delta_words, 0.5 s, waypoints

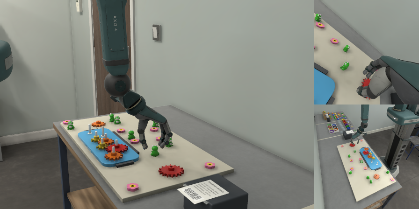R -12 415 1017, -1 100 0, 94 0 33, 38, tips 15 20 124, 23 73 125, 6 73 125. Base. Camera 503, 0 27 96, 100 0 0

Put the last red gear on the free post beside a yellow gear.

R right 54 down 28 near 48 cw 6 open 1t500499500i500500500m500501500
